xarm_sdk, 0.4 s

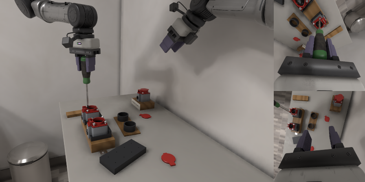R 294 -176 346, 29 60 -74, 91 -42 1, 50. L 173 102 260, 3 0 -100, 7 100 0, 29. Base. Camera -353 -271 372, 91 30 -30, 33 -94 4
right.set_servo_cartesian([293.5, -175.8, 346.2, 179.6, -41.9, 65.3])
right.set_gripper_position(450)
left.set_servo_cartesian([172.8, 102.1, 260.1, 180.0, 2.0, 176.3])
left.set_gripper_position(260)
base.move(0.0, 0.0, 0.0)

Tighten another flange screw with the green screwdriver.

right.set_servo_cartesian([293.6, -175.7, 345.9, 179.6, -41.9, 65.3])
left.set_servo_cartesian([172.3, 103.9, 259.3, 180.2, 2.2, 232.5])
left.set_gripper_position(0)
base.move(-0.1, -0.2, 0.0)
